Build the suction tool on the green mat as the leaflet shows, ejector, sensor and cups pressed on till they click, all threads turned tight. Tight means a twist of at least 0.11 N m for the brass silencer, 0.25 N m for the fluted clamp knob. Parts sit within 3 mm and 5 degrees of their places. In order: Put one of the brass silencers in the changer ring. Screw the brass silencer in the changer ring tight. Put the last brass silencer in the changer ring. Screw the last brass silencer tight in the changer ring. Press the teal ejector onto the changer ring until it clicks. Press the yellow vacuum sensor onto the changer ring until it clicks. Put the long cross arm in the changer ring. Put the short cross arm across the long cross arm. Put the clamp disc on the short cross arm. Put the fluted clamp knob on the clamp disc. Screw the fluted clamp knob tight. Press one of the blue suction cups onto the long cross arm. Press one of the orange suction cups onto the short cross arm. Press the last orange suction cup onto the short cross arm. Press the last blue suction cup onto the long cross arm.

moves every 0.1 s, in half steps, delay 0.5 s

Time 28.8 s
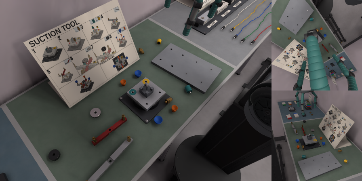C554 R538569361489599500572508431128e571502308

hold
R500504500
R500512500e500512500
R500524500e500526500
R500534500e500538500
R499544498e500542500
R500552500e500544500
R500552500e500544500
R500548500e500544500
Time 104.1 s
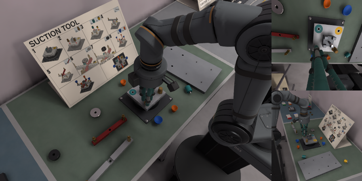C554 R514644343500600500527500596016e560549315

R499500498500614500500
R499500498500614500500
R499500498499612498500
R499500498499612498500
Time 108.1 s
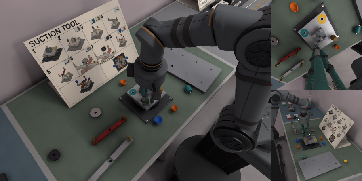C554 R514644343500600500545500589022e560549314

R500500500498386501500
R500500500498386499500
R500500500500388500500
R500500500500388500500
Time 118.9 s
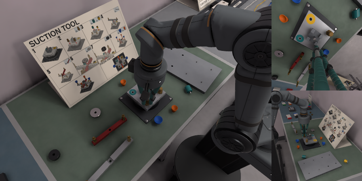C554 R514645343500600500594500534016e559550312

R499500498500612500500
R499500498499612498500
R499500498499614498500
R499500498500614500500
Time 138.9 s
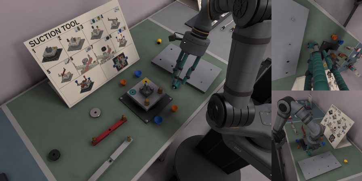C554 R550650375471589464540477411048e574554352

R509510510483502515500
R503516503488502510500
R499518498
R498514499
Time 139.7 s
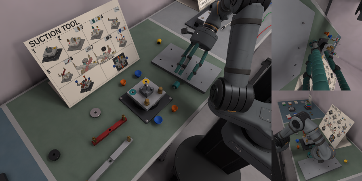C554 R555651382451564441546462420062e586567380

hold
R499506498500498500483
R496512495
R491518490502498499500
R487524485502496499500
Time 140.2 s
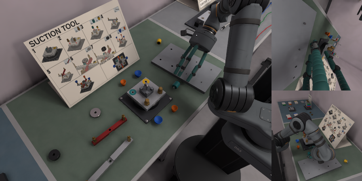C554 R555652381451564441546462420061e586567380

R485524485
R488520489
R494514493
R496508495
R499504496
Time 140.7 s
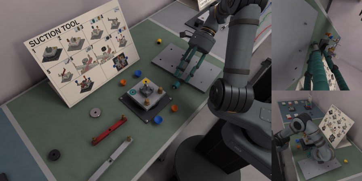C554 R554655380452565441548462420044e584568381

hold
R500500500
hold
hold
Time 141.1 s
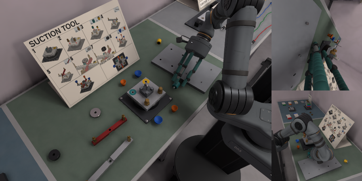C554 R552659377453565440549463421045e583570381

R500500500501498502460
R500500500501498502460
R500500500500500500460
R500500500500500500461
R500500500500500500500
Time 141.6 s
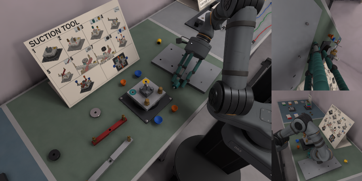C554 R551659377453565440549463421045e583570381

hold
hold
hold
hold
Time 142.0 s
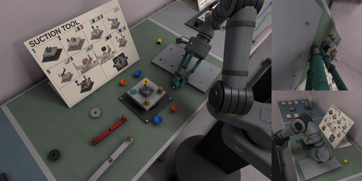C554 R551659377453565440549463421030e583570381

hold
R500490500
R498478499
R495456497503500497500
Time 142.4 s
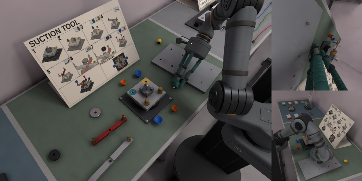C554 R551659377453565440549463421029e583570381

R493434496505500495500
R486414494508500491500
R481404491510500491500
R476402490511500488500
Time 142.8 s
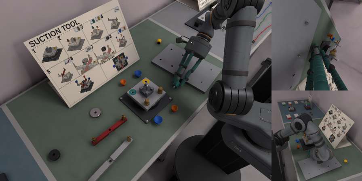C554 R551656377453565440549463421029e582568380

R474408489513498488500
R470428488517498485500
R465452485518500482500
R460476482522500481500
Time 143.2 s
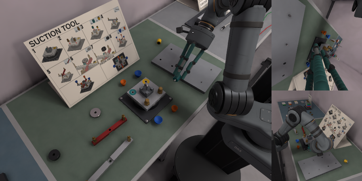C554 R549640376456572446546466418029e579557365

R457492481527500478500
R455498482529500477500
R453500482531500477500
R456502483531500477500
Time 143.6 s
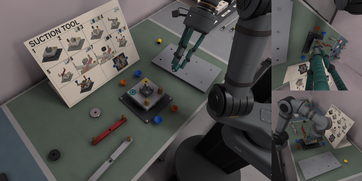C554 R542624373465583456543472414029e574551349

R455502482529500477500
R455500482529502477500
R456500483531502477500
R455500482531500477500
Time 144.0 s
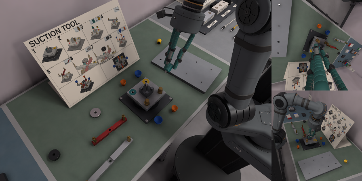C554 R532623368483596477538485409029e568549334

R455498482529500477500
R455500482529500477500
R455500482529500477500
R455500482531500477500
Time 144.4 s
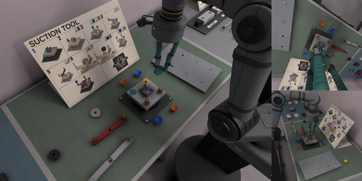C554 R523623364501600499536499407029e562549323

R455502482531500477500
R456516483529500477500
R458530483529500477500
R460550484528500480500
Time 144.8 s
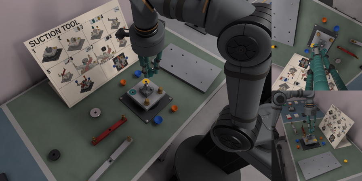C554 R514623361516597517536511407029e552552317

R465562485524500483500
R474562489517498487500
R484552494510498493500
R493534498503500497500
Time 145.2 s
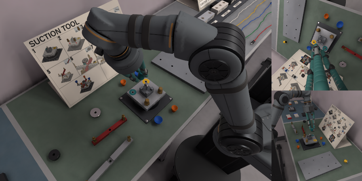C554 R505626357532587538538525411029e536560311

R498518501500500500500
R500508500
hold
hold
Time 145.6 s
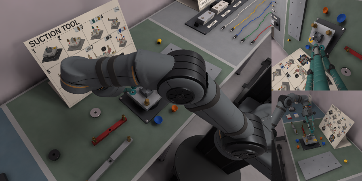C554 R498639355541577550542533415029e524570307

hold
hold
R499502502499500498500
R499506502497500497500
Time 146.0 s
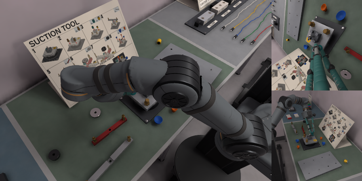C554 R498641354541576550542533415029e524571307

R499508502
R498510501498500499500
R499510498
R500510500
R500508500
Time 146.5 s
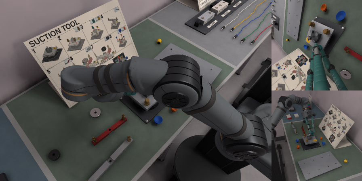C554 R498641355542576549542532415029e523572307

hold
R502502499
hold
hold
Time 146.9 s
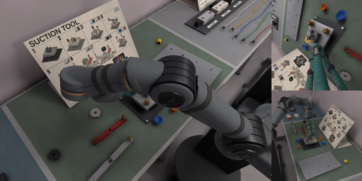C554 R498643355542577548542530415029e522573308

hold
R501504502
R502506501
R502508501
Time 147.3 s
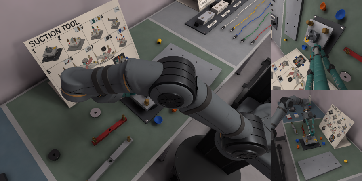C554 R498644355542577548542531415029e522573308

R503512503
R503518503
R504522505
R503524503
R504524505
